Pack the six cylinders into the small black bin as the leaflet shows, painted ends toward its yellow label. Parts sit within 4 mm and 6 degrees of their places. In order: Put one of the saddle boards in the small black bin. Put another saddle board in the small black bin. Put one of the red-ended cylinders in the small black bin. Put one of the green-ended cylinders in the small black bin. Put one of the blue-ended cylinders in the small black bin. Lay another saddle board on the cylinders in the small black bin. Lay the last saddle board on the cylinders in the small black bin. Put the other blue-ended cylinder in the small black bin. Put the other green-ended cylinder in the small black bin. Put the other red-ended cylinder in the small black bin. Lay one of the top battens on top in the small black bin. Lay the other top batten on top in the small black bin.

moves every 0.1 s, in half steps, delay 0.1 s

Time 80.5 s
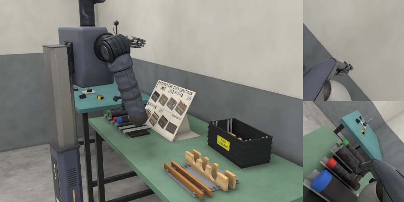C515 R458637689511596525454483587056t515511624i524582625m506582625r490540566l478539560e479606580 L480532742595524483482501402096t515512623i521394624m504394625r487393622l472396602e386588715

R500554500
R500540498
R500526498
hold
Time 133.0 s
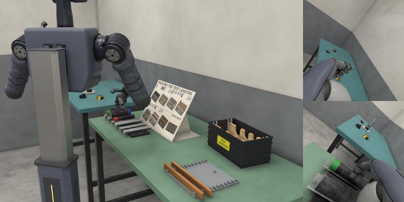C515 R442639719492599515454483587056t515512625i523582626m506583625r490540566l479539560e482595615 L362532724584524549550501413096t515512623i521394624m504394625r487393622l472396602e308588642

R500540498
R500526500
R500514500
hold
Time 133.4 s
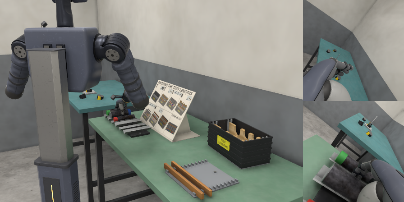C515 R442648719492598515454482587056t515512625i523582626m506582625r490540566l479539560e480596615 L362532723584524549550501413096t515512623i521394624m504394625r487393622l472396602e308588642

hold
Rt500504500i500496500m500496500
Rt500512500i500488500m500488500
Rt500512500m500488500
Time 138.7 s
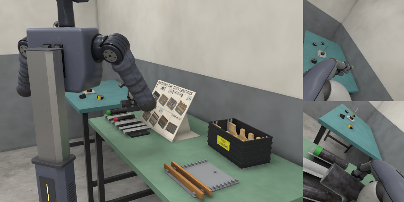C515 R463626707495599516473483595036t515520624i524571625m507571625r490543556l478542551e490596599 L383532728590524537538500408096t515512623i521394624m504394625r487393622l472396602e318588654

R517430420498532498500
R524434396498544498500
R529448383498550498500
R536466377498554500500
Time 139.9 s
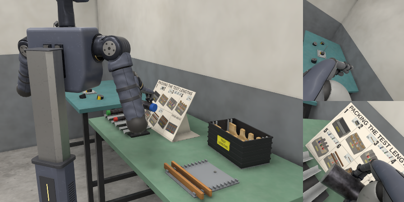C515 R489613644508599509573489568036t515520624i524571625m507571625r490543556l478542551e477605550 L383532727590524537538501408096t515512623i521394624m504394625r487393622l472396602e318588654

R570490417496558501500e481500471
R575490422496556501500e484502483
R579490429497556503500e491504496
R586488436497556503500e498506511
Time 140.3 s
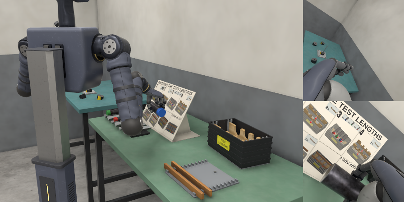C515 R503613629508600505592491537036t515520624i524571625m507572625r490543556l478542551e473605545 L383532727590524537538501408096t515512623i521394624m504394625r487393622l472396602e318589654

R589488441496556501500e508508519
R595490446496556501500e517508531
R600490451498556502500e524506542
R603488459498556502500e538504551
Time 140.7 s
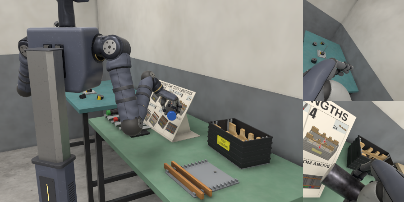C515 R523614616506600501600494497036t515520624i524571625m507572625r490543556l478542551e474605549 L383532727590524537538501408096t515512623i521394624m504394625r487393622l472396602e318588654

R609486464498558502500e546502561
R614484469498558500500e533504591
R617484472500556500500e517500621
R616488476500556502500e529486629
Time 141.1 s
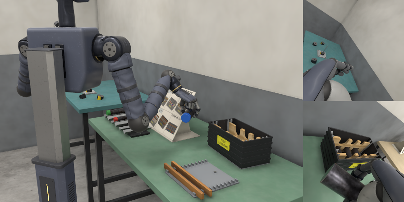C515 R550614608503600499587497451036t515520624i524571625m507572625r490543556l478542551e481606570 L383532727590525537538501408096t515512623i521394624m504394625r487393622l472396602e318588654

R618486478500556500500e548468631
R621484481500556500500e562446632
R622484485500554500500e585428606
R610484488500548500500e596420563
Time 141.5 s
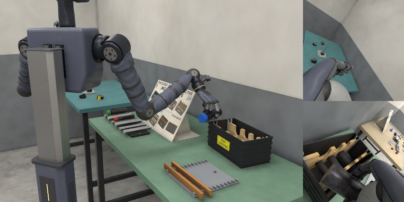C515 R572614604501600500564499423036t515520624i524571625m507572625r490543556l478542551e489600591 L383532727590525537538501408096t515512623i521394624m504394625r487393622l472396602e318589654

R595484487500540498500
R563486490500528498500
R533490493500516498500
R512492497
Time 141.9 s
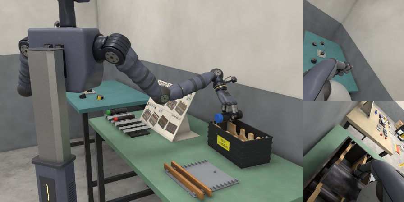C515 R593616602499600501537501407036t516520624i524571625m507572625r490543556l478542551e508583601 L384532727590525537538501408096t515512623i521394624m504394625r487393622l472396602e318588654

R502490498497502497500
hold
R496484499500500498500
hold
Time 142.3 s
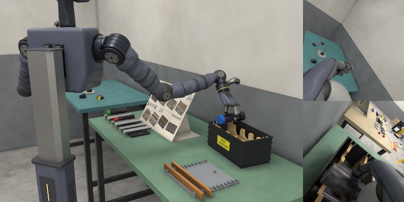C515 R595617602500600499535500406036t515520624i524571625m507572625r490543556l478542551e509582601 L383532727590525537538501408096t515512623i521394624m504394625r487393622l472396602e318588654

R496484499
R496484499500500500500
R498490498499500504500
R497498497497502507500
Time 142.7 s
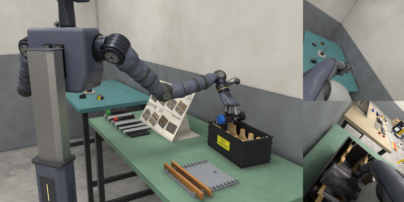C515 R595617602500600500535500406036t515520624i524571625m507572625r490543556l478542551e509582601 L383532727590525537538501408096t515512623i521394624m504394625r487393622l472396602e318588654

R497512497497502507500
R497526497
R496540499
R494548499
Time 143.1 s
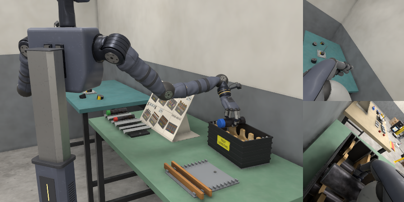C515 R595624601495600498535500406036t515520624i524571625m507572625r490543556l478542551e511581600 L384532727590525537538501408096t515512623i521394624m504394625r487393622l472396602e318588654

R494544499
R496532499
R498516498
R496502499
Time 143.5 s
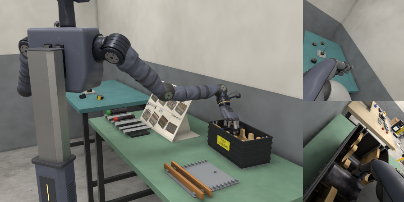C515 R595636601495600498535500406036t516520624i524571625m507572625r490543556l478542551e511581599 L384532727590525537538501408096t515512623i521394624m504394625r487393622l472396602e318588654

R496492499
hold
hold
hold
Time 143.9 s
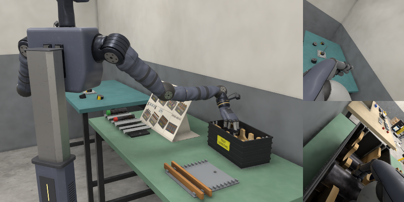C515 R595637601496600498535500406036t515520624i524571625m507572625r490543556l478542551e511581599 L383532727590524537538501408096t515512623i521394624m504394625r487393622l472396602e318588654

R496498499t501517496i499492498m500492497
Rt501500500i500500501m500499500
R496496501t500498500i500502500m500502500
Rt500498500i500503500m500503500
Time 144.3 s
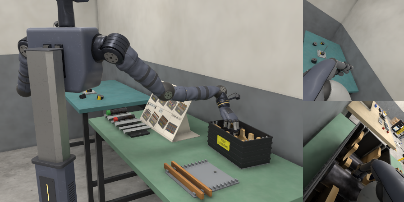C515 R595637601496600498535500406040t516518625i524573626m507573626r490543556l478542551e511581599 L383532727590524537538501408096t515512623i521394624m504394625r487393622l472396602e318588654

R498498500t499497500i500503500m500503500
Rt499493500i500507500m500507500r500499502l500499501
Rt499493500r501497503l500500503
Rt500496500r500498506l500499503
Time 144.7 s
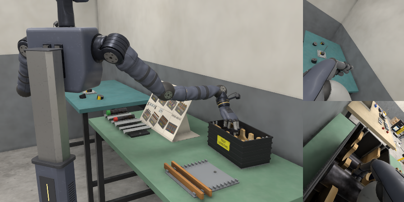C515 R595637601496600498535500406049t515514625i524578626m507578626r490542557l478541551e511581599 L383532727590524537538501408096t515512623i521394624m504394625r487393622l472396602e318589654

Rt500500499r500499504l501498506
Rt500502500r500500503
Rr500500502l500500503
R498500498r500500502l500500502
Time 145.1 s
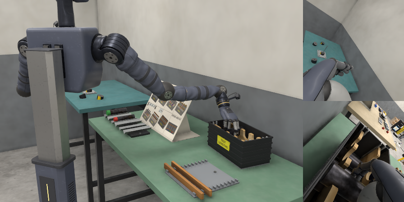C515 R595637601496600498535500406053t515512624i524581626m507581626r490540562l478539557e511581599 L383532727590524537538501408096t515512623i521394624m504394625r487393622l472396602e318589654

Rr500500502
R500500500r500500502
Rr500500502
Rr500500502l501500501
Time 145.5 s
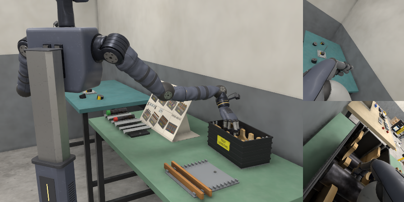C515 R594637601496600498535500406053t515513625i524581626m507581626r490540565l478539559e511581599 L383532727590524537538501408096t515512623i521394624m504394625r487393622l472396602e318589654

R500492500
R500478500
R500454500
R500426500
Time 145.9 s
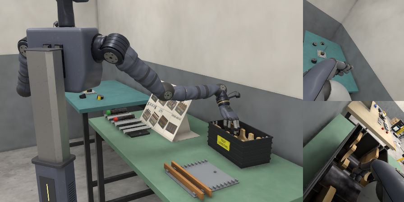C515 R594634601496600498535500406053t515513625i524581626m507581626r490540566l479539560e511581599 L383532727590524537538501408096t515512623i521394624m504394625r487393622l472396602e318589654

R496404501500496500500t500503500i499499500m499498500
R491390504498488500500t500508499i499496499m499495499r500500498l500500498
R481384508498474502500t500503500i500498500m500498500r500500499l500499500
R468384513498456502500t500508499i500495500m500495499r500500498l500500498e475518508
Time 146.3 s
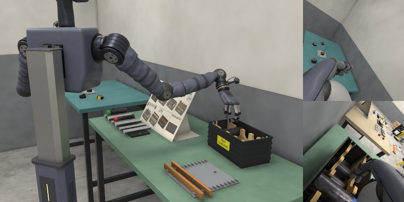C515 R593609602496600497544499410045t515518624i523578625m506578625r490540565l479539559e509582601 L383532727590524537538501408096t515512623i521394624m504394625r487393622l472396602e318588654

R455396518498442500500t500497500i501500500m500501500r500500501l500500501
R446416524498434500500i500501500
R441440528498430500500i500502500
R439462528498430500500
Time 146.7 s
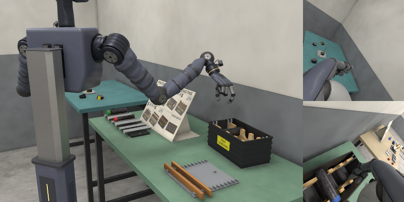C515 R582591607498600495580498440047t515516624i524578625m506578625r490540566l479539560e502589600 L382532727590524537538501408096t515512623i521394624m504394625r487393622l472396602e318588654

R435480529496432501500
R431492532496432501500
R426500535498432500500
R420500538500432500500
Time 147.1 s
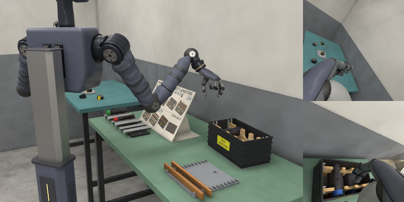C515 R569588613501600492598497480048t515515624i524578625m506578625r490540566l479539560e495595596 L383532727590524537538501408096t515512623i521394624m504394625r487393622l472396602e318588654

R415500541500432498500e456530469
R411500542500432498500
R410502545498434498500
R408500549500436498500e482518455
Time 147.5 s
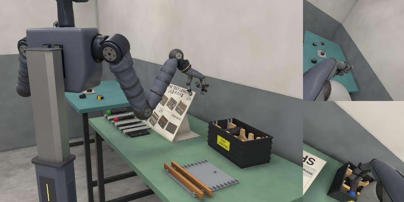C515 R551588622507599493595495531048t515515624i524578625m506578625r490540566l479539560e485602589 L383532727590524537538501408096t515512623i521394624m504394625r487393622l472396602e318588654

R405500554500438498500e499512441
R402502557500440500500e508506445
R401502561500444500500e501504469
R400502565502446500500
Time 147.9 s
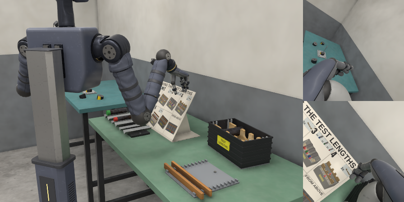C515 R530588633512599496571494570048t515515624i524578625m506578625r490540566l479539560e482605579 L383532727590524537538501408096t515512623i521394624m504394625r487393622l472396602e318588654

R397500572502446498500e500500498
R396500576502448498500e511496502
R398502578502452500500e502496520
R401502581504454499500e494498538
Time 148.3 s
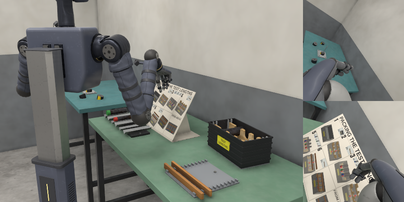C515 R508588649516599502539492592048t515515624i524578625m506578625r490540566l479539560e483605578 L382532727590524537538501408096t515512623i521394624m504394625r487393622l472396602e318588654

R401500590504456499500e513490540
R404500593504460499500e512486546
R406502595504462499500e516480552
R409508596504466499500e512480555
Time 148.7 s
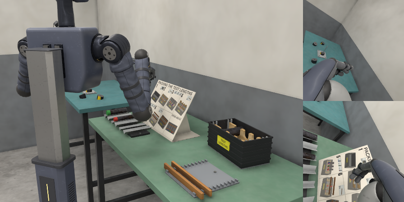C515 R486588667516598509507490599048t515515624i524578625m506578625r490540566l479539560e484603586 L383532727590524537538501408096t515512623i521394624m504394625r487393622l472396602e318588654

R415518597504468499500e516478552
R419532598506470499500e506480546
R423546597506474499500e508480543
R425556597504478499500e514474544
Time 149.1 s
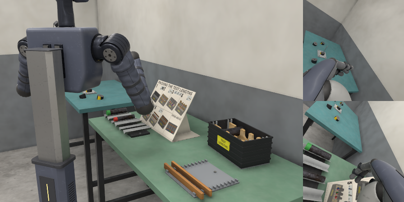C515 R465594691515598515481487597048t515515624i524578625m506578625r490540566l479539560e486597600 L383532727590524537538501408096t515512623i521394624m504394625r487393622l472396602e318589654

R429562596504480501500e515468548
R433564595506480501500e510464553
R435564596506480501500e503460561
R438562598506482499500e477466564
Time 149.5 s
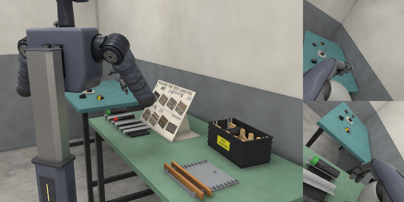C515 R452606708513597519467486593048t515515624i524578625m506578625r490540566l479539560e488592609 L383532727590524537538501408096t515512623i521394624m504394625r487393622l472396602e318588654

R440566597504486499500e450474562
R439572594504486501500
R450574579506490501500
R466574557504494499500e455474539
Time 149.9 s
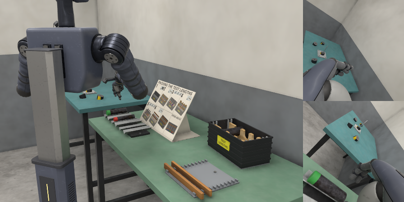C515 R438620728511597523456484588048t515515624i524578625m506578625r490540566l479539560e479585623 L382532727590524537538501408096t515512623i521394624m504394625r487393622l472396602e318589654

R485562532504496499500e480476529
R501538514e497486513
R507520503e503496503
R506508501
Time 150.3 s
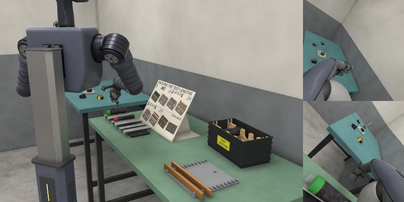C515 R434631734510596525453483587048t515515624i524578625m506578625r490540566l479539560e472581629 L383532727590524537538501408096t515512623i521394624m504394625r487393622l472396602e318588654

hold
hold
hold
hold
